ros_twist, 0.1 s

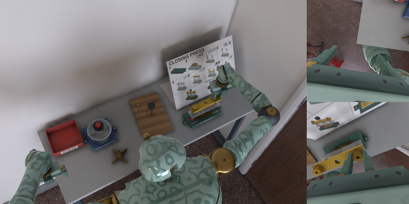R 463 -502 147, 0 0 -100, -12 -99 0, 27. L 335 399 231, 0 0 -100, 0 -100 0, 110. Base. Camera -220 235 1559, 47 -25 -85, -42 -91 3

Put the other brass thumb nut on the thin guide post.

right_twist: {linear: {x: 0.000, y: 0.000, z: -0.005}, angular: {x: 0.00, y: 0.00, z: 0.00}}
right_gripper: {position: 0.040}
left_twist: {linear: {x: 0.000, y: 0.000, z: 0.000}, angular: {x: 0.00, y: 0.00, z: 0.00}}
left_gripper: {position: 0.110}
cmd_vel: {linear: {x: 0.000, y: 0.000}, angular: {z: 0.00}}
